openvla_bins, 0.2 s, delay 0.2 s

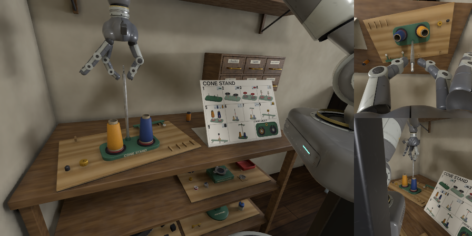R -194 -161 609, -6 92 38, -94 8 -33, 22, tips 0 -24 176, 30 122 159, 0 22 178, -30 125 157. Base. Camera 1170, 5 -92 -38

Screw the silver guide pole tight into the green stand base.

129 128 128 132 55 97 37 128 128 128 128 128 128 128 128 128 128 128 128 128 128 128
